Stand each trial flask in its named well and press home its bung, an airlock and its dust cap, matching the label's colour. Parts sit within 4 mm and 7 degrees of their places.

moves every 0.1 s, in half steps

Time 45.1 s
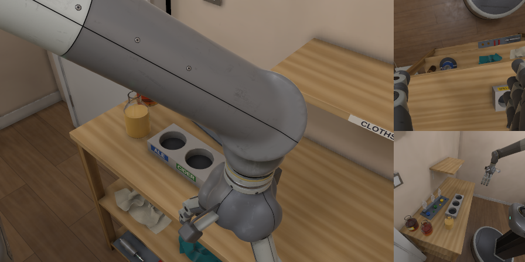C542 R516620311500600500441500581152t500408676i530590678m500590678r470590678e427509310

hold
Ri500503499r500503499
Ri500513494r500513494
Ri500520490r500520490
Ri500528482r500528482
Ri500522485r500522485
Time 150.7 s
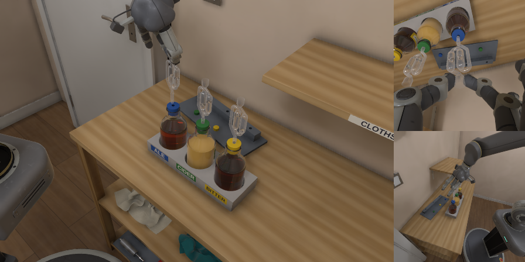C542 R485600430529594520454495589009t500483675i530595677m500515677r470594676e393503357

R501506501
R503512503
R503512503
R501510501
R500508500
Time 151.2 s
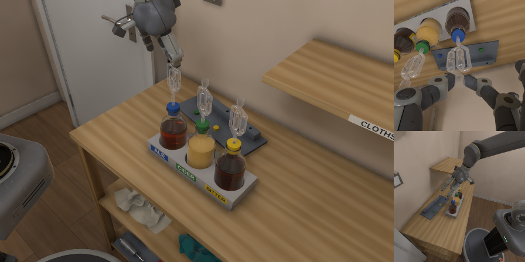C542 R485603431529594520454495589009t500483675i530595677m500515677r470594676e394503358

R500508500
R500506500
hold
hold
hold
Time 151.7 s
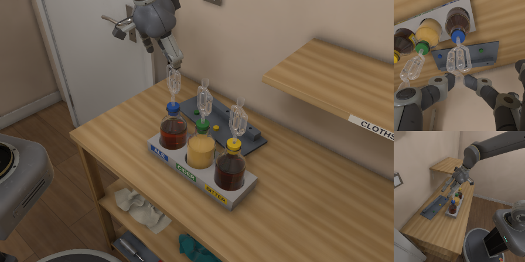C542 R485604431529594520454495589009t500483675i530595677m500515677r470594676e395503358

R497506500501500499500
R494514500501500496500
R494518500
R497516500
R500510500
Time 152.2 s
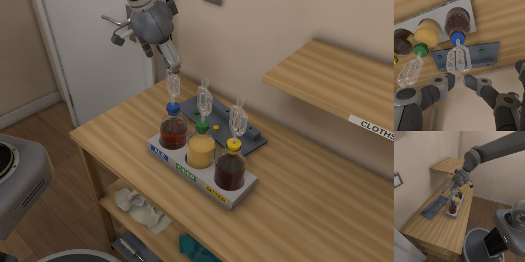C542 R484607431530593521454495589009t500483675i530595677m500515677r470594676e394503358

hold
hold
Rt500512495m500479491
Rt500499500m500499500
Rt500498500m500501500
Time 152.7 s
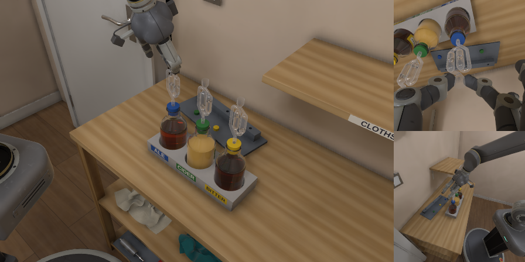C542 R484607431530593521454495589012t500482675i530595677m500517678r470594676e394503358

Rt500497500m500502500
Rt500497500m500503500
Rt500492500i500508496m500508500r500509496
Rt500490500i500517491m500510500r500519490
Rt500492501i500517490m500507500r500520489
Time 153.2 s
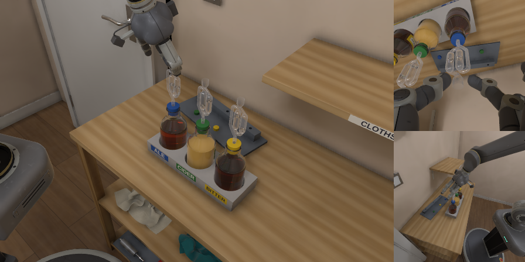C542 R484607431530593521454495589025t500475675i530602673m500524678r470603673e395503358

Ri500516490r500516489
Ri500512491m500501500r500512491
R500488500t500499500i500512491r500509492
R500470500r500507494
R499462501497500503500i500505496
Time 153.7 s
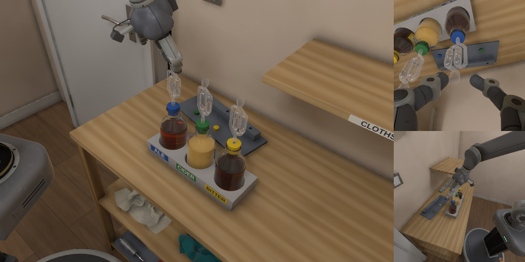C542 R484603431530593520454495589033t500470676i530623659m500527678r470621660e393503358

R497468509493500510500i500502498r500505496
R499482516488500519500
R496492521485502524500r500503497
R495498523482502527500
R495500523482502527500
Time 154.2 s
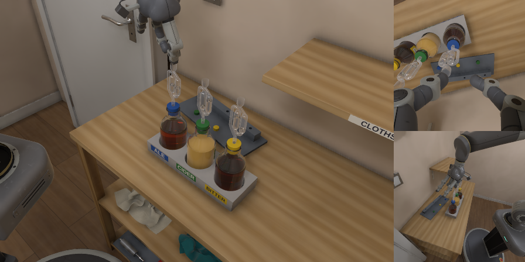C542 R482600435511599508455498590034t500470676i530625657m500527678r470625657e404504364

R498504520484500523500
R498506514488500516500
R497512509493500510500
R497518503
R500522500
